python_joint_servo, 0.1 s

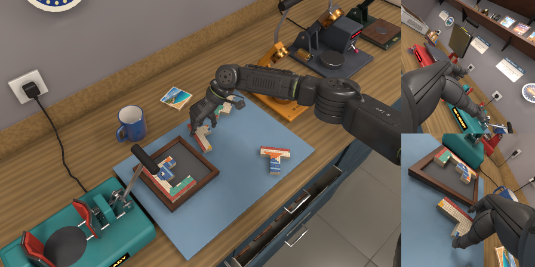R joints 63 49 -65 47 107 -61 -64, 613 -392 902, -1 0 -100, 66 75 -1, 45, tips 13 -1 105, 13 78 107, 6 36 62, -8 33 56, -18 33 50. L joints -4 16 24 143 50 -54 72, 457 240 1162, 60 -80 -3, -80 -59 -8, 81, tips 13 10 103, 18 -89 104, 3 -89 105, -11 -90 102, -24 -88 86. Torso joints 765. Base. Camera 375 203 1700, 23 -57 -79, -93 -37 -1
right.servo_j([1.095, 0.851, -1.132, 0.829, 1.871, -1.068, -1.114])
right.gripper.move(0.045)
right.move_thumb(0.013, -0.001, 0.105)
right.move_index(0.013, 0.078, 0.107)
right.move_middle(0.006, 0.036, 0.062)
right.move_ring(-0.008, 0.033, 0.056)
right.move_little(-0.018, 0.033, 0.050)
left.servo_j([-0.070, 0.281, 0.424, 2.498, 0.876, -0.936, 1.258])
left.gripper.move(0.081)
left.move_thumb(0.013, 0.010, 0.103)
left.move_index(0.018, -0.089, 0.104)
left.move_middle(0.003, -0.089, 0.105)
left.move_ring(-0.011, -0.090, 0.102)
left.move_little(-0.024, -0.088, 0.086)
torso.move(0.765)
base.move(0.000, 0.000, 0.000)

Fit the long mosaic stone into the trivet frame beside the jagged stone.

right.servo_j([1.079, 0.833, -1.126, 0.798, 1.873, -1.057, -1.139])
right.gripper.move(0.042)
right.move_thumb(0.013, 0.002, 0.105)
right.move_index(0.013, 0.081, 0.105)
right.move_middle(0.006, 0.036, 0.061)
